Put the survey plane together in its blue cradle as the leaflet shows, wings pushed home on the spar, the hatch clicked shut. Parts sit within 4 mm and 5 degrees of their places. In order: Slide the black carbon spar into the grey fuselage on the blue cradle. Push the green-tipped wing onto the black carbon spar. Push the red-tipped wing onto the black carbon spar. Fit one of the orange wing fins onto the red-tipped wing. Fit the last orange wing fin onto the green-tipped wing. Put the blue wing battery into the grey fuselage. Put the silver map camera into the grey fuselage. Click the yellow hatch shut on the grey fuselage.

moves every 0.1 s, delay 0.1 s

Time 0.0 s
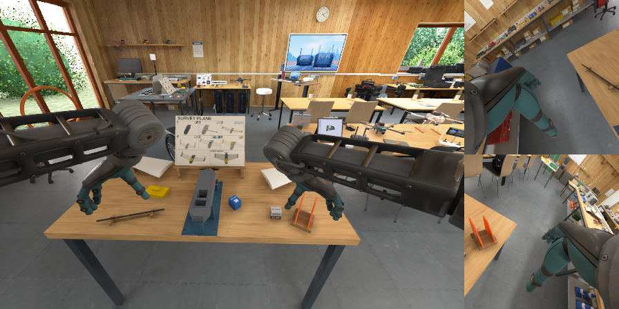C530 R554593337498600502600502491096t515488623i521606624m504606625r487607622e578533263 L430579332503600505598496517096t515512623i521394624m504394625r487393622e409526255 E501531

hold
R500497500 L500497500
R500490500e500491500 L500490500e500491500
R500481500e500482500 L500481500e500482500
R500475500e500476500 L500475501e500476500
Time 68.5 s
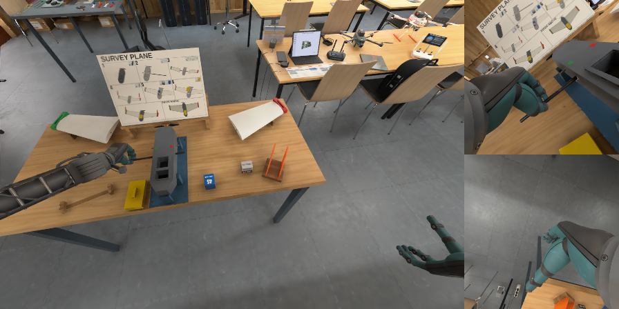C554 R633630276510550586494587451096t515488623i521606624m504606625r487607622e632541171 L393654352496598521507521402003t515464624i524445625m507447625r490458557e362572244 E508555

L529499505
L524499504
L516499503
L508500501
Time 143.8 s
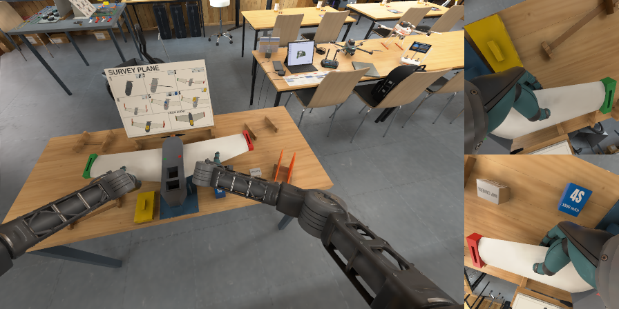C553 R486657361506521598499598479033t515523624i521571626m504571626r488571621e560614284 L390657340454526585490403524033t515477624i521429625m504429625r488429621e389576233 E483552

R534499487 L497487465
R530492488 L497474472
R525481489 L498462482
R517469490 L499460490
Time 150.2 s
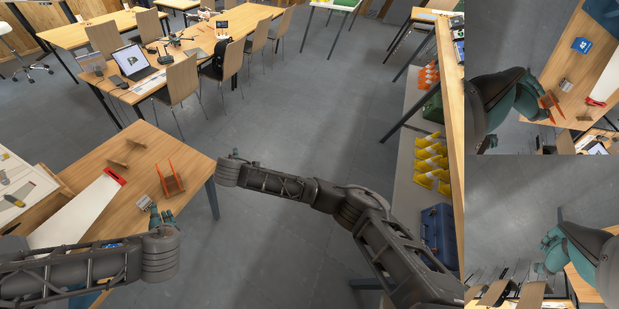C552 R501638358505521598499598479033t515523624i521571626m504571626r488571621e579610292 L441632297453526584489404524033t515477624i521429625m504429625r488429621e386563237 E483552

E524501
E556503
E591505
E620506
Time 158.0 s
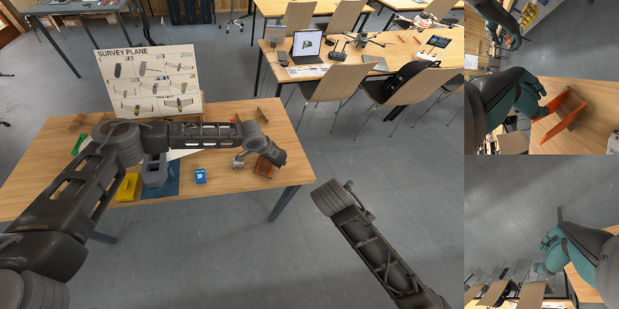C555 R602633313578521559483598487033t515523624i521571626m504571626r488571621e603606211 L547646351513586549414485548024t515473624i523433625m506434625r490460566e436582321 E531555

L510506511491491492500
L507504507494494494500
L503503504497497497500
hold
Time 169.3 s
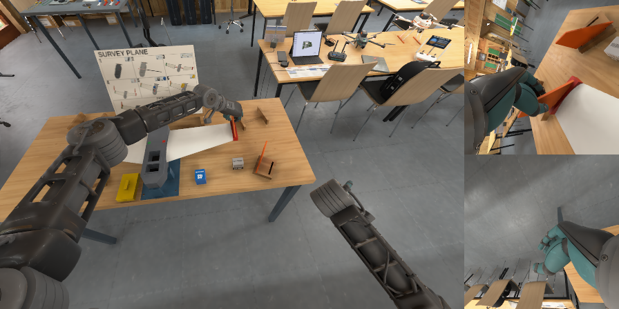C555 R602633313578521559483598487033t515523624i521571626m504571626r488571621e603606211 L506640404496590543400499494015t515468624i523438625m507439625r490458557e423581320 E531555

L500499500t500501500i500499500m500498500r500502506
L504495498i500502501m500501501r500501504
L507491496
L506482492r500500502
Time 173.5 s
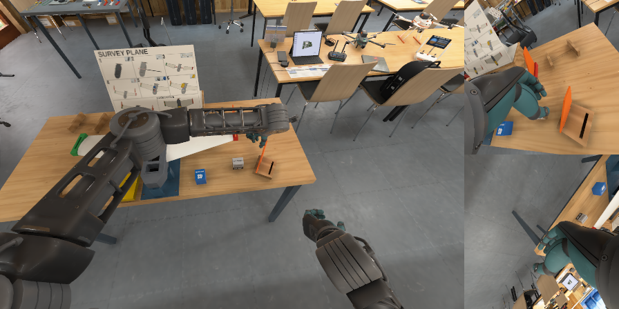C555 R577627283578547540439569539033t515523624i521571626m504571626r488571621e602619191 L533635363511599494551489414024t515473624i523434626m507434625r490460566e453574320 E531555

L506518494513476494500
L506519493514476494500
L507519493514477494500e519514491
L506519494514479494500e522512491
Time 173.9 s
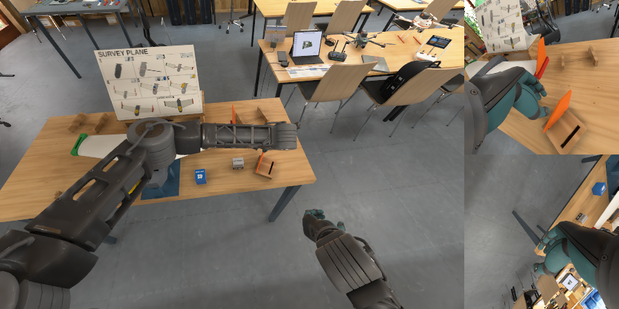C555 R577627283578547540439569539033t515523624i521571626m504571626r488571621e602619191 L536642361518597517576497435024t515473624i523434626m507434625r490460566e459580318 E531555

L505518495513480494500
L504513496509485496500
L503509498506490497500
hold
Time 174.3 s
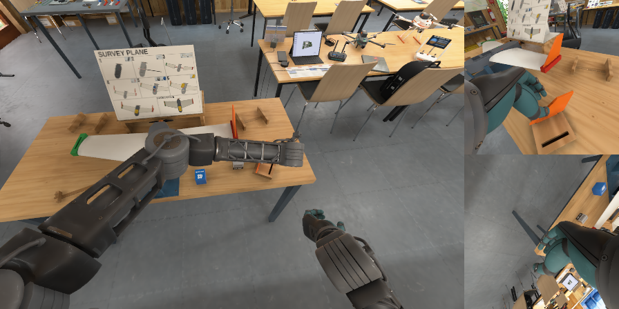C555 R577627283578547540439569539033t515523624i521571626m504571626r488571621e602619191 L538649360517591538591500458024t515473624i523434626m507434625r490460566e467585314 E531555

L500501500
hold
hold
hold
L501506503
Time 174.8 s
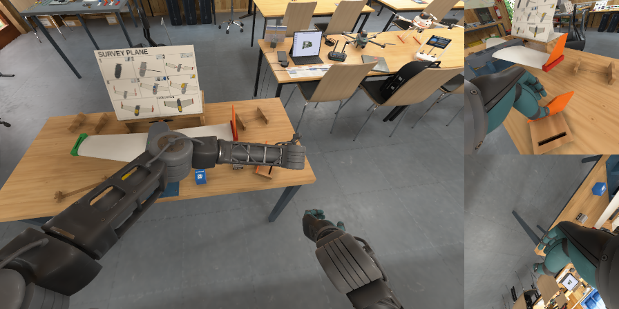C555 R577627283578547540439569539033t515523624i521571626m504571626r488571621e602619191 L538650360517590541592500461024t515473624i523434626m507434625r490460566e468586313 E531555

L502511505500500499500
L503516507
L504516507
L504516507
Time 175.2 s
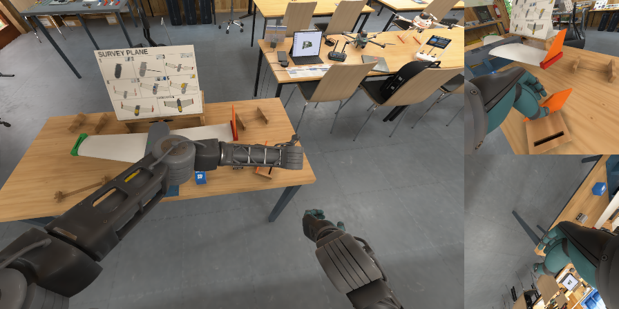C555 R577627283578547540439569539033t515523624i521571626m504571626r488571621e602619191 L539654362518590540592499461024t515473624i523434626m507434625r490460566e469588312 E531555

L503513506
L501508504
hold
L500500500
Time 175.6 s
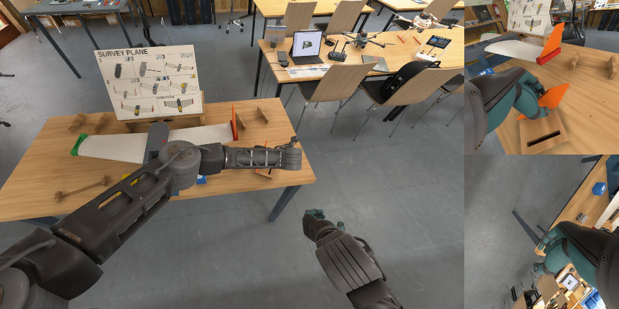C555 R577627283578547540439569539033t515523624i521571626m504571626r488571621e602619191 L540659364518590540592499461024t515473624i523434626m507434625r490460566e472591310 E531555

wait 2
Lt500495500i500506500m500505500
hold
Lt500495500i500507500m500505500
Lt500496500i500507500m500506500
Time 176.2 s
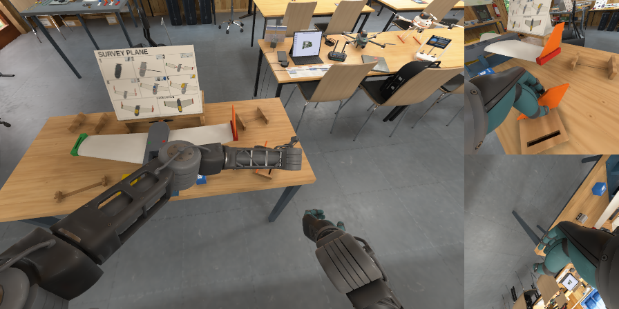C555 R577627283578547540439569539033t515523624i521571626m504571626r488571621e602619191 L540659364518590541592499461017t515469624i524438626m507437625r490460566e472591310 E531555

Lt500496500i500507499m500505500
Lt500496500i500507499m500506500
Lt500496500i500506500m500506500
Lt500501500i500501500m500506500
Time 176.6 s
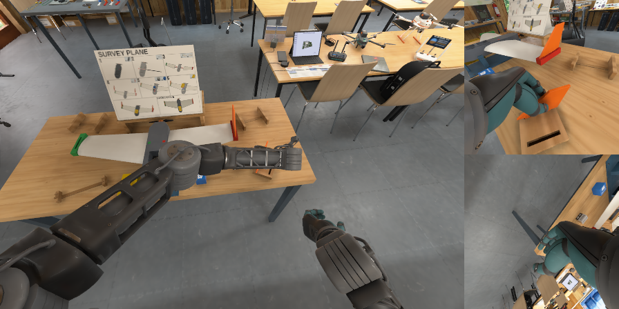C555 R577627283578547540439569539033t515523624i521571626m504571626r488571621e602619191 L540659364518590540592499461005t515465624i524446625m507443626r490460566e472591310 E531555

Lt500495499i499502499m500502499
Lt501486495i498506496m499504496r500499498
Lt502477491i498507496m499506495r500500497
Lt503477491i498509495m499508496r500500497
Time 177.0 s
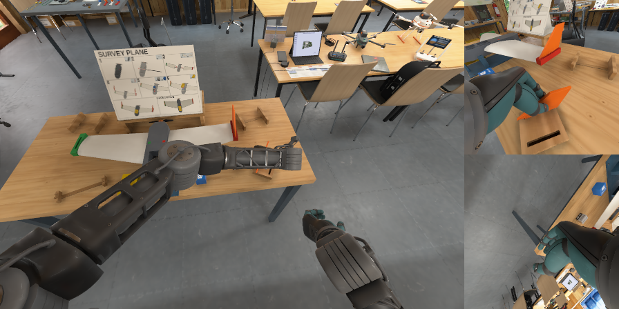C555 R577627283578547540439569539033t515523624i521571626m504571626r488571621e602619191 L540659364518590541592499461002t515465625i523448626m506447625r490460566e472591310 E531555

Li497512495m499509496r500500497
Lm499510495r500500497
Lr500500497
Lr500499497
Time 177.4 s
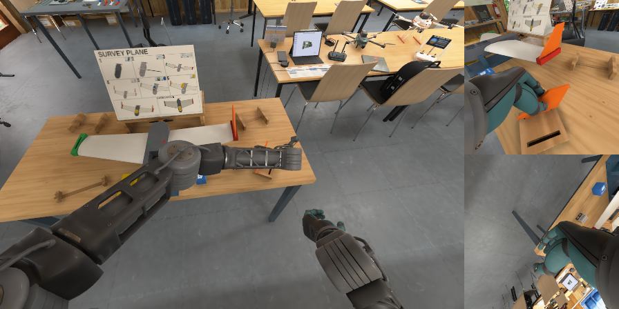C555 R577627283578547540439569539033t515523624i521571626m504571626r488571621e602619191 L540659364518590541592499461001t515462624i523447626m506446625r490460561e472591310 E531555

hold
L500499500r500499497
L500493500
L499484500
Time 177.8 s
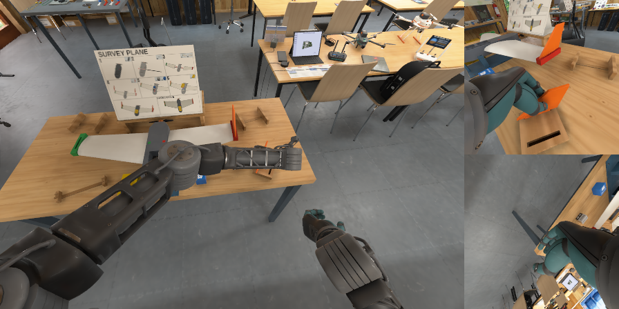C555 R577627283578547540439569539033t515523624i521571626m504571626r488571621e602619191 L540659364518590541592499461001t515462624i523447626m506447625r490459557e472591310 E531555

L490475501498499499500t502480492m500509496r500499499
L477471503496498498500e470483518
L462470505493497497500e454481521
L452471506491497496500e445483520
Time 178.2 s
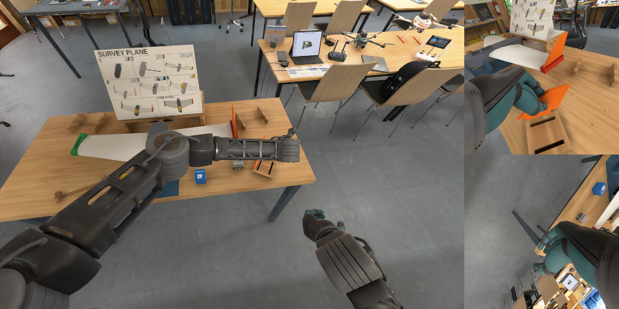C555 R577627283578547540439569539033t515523624i521571626m504571626r488571621e602619191 L534649365519591538593496463001t515462624i523447626m507447625r490458556e466586314 E531555

L448471506490497495500e442486516
L447472506490497495500e443486511
L448472506490497495500
L447473506490497496500
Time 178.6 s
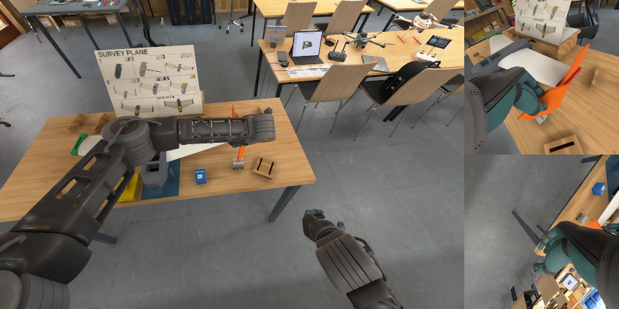C555 R577627283578548540438569539033t515523624i521571626m504571626r488571621e602619190 L514637367524593526593485468001t515462624i523447626m507446625r490458556e443580321 E531555

L446475506491497496500
L445477506492496496500
L445480505492496496500
L444483505493496497500e455489489
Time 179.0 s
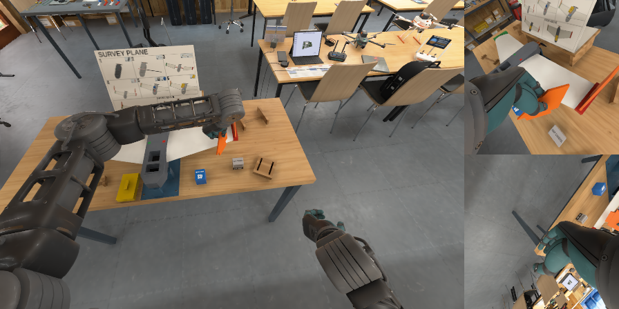C555 R577627283578548540438569539033t515523624i521571626m504571626r488571621e602619190 L492627369529594516594476475001t515462624i523447626m507447625r490458556e421576320 E531555

L443487506494495497500e456490486
L442490506495495497500e458491484
L442493505496495497500e459494481
L442494505496494498500e461494479
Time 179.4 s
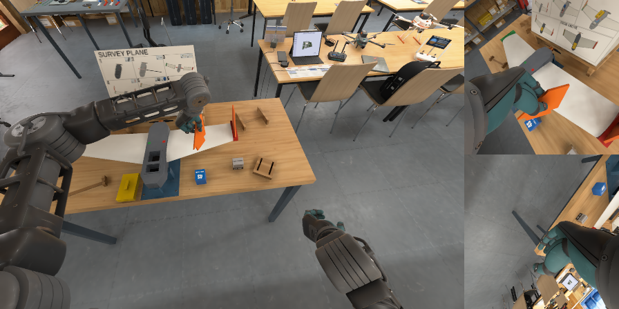C555 R577627283578548540439569539033t515523624i521571626m504571626r488571621e602619190 L469622371532594511594470483001t515462624i523447626m507447625r490458556e403572315 E531555

L441495505497494499500e465492479
L441497505497494499500
L441497505498495499500
L442498505499495500500
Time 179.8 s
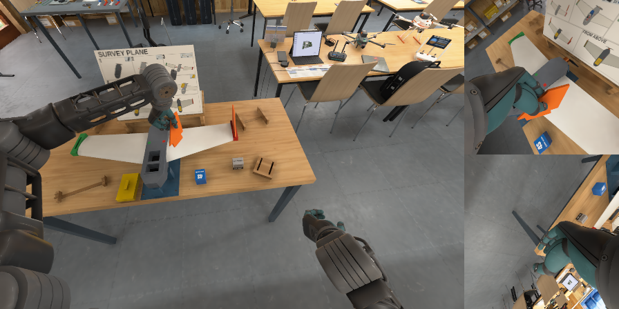C555 R577627283578548540439569539033t515523624i521571626m504571626r488571621e602619190 L445620373534594510594467492001t515462624i523447626m507447625r490458556e388569306 E531555

L442499505500495501500
L442500505500494502500
L442501505501494502500
L442502505502495503500
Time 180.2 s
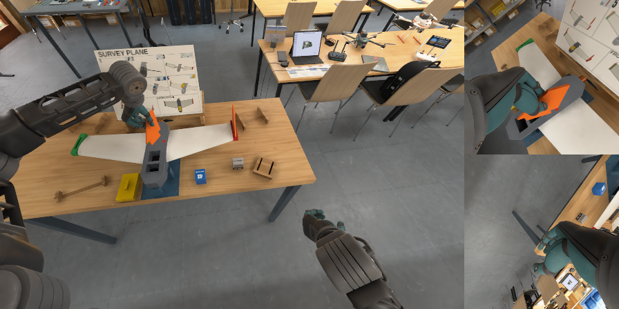C555 R577627283578548540439569539033t515523624i521571626m504571626r488571621e602619190 L421620376532594512595468499001t515462624i523447626m507447625r490458556e377568297 E531555

L443503505502495503500
L443504504502495504500
L445504504503496504500
L447504504503497505500
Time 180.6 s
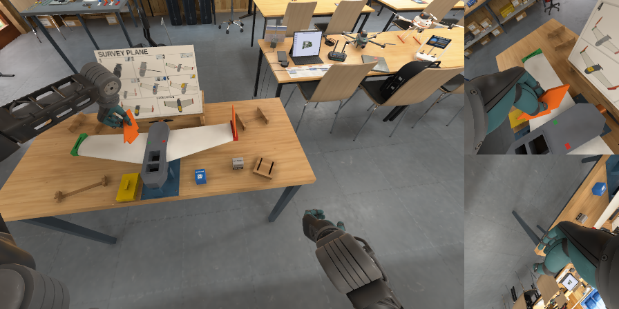C555 R577627283578547540439569539033t515523624i521571626m504571626r488571621e602619190 L398621378527595516596472505001t515462624i523447626m507447625r490458556e371566290 E531555

L450505504503497505500
L452506504503497505500
L454506504503497505500
L455507504503497506500
